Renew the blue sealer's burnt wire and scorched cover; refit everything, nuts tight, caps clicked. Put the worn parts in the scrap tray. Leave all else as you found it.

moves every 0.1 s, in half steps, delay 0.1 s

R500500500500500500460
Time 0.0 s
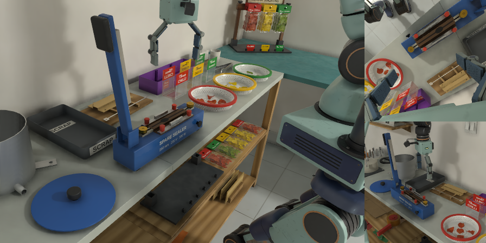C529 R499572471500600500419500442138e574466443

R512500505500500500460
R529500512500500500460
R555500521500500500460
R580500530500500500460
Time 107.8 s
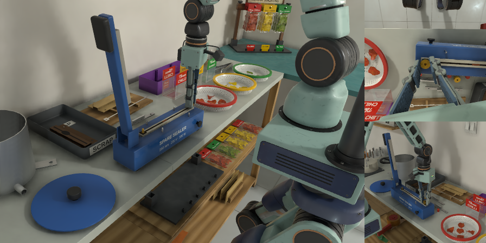C529 R513605475500600500480500402023e555465442

R498498501500390500500
R498498501500390500500
R498498501500392500500
R498498501500392500500
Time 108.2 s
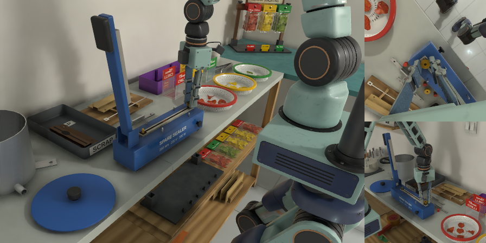C529 R513605475500600500558500419023e558465445

R500498500500392500500
R500498500500390500500
R500498500500392500500
R500498500500392500500
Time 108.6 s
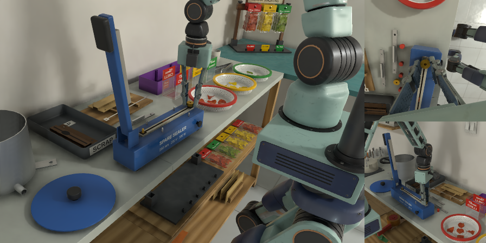C529 R513605475500600500599500488023e562466450

R500498500499392498500
R500498500499392498500
R500498500500396500500
R500498500500422500500
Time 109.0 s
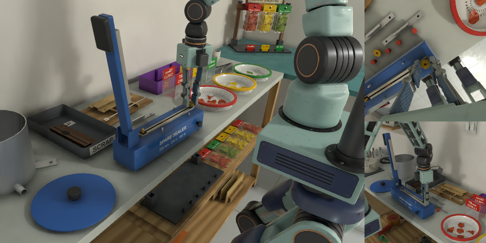C529 R513605475501600500576499564023e566468455

R500500500500456500511
R502500499498514501500
R502500499498568501500
R500500500500594500500
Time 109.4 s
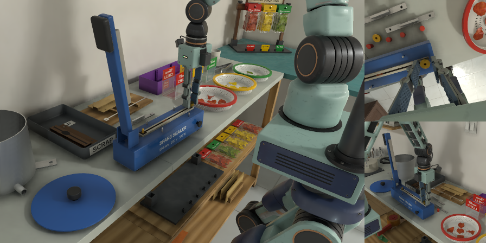C529 R513604475500600500562500578031e568468457

R500500500502604499500
R500498500500608500500
R499500498500608500500
R500500500500608500500
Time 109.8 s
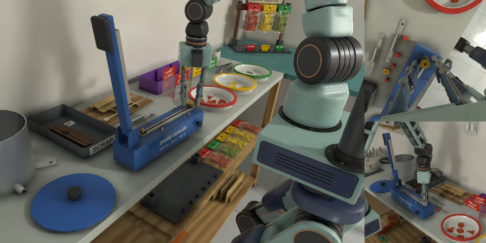C529 R513604475500600500600500504034e564467452

R500500500500608500500
R500500500500606500500
R500500500500608500500
R500500500500606500500
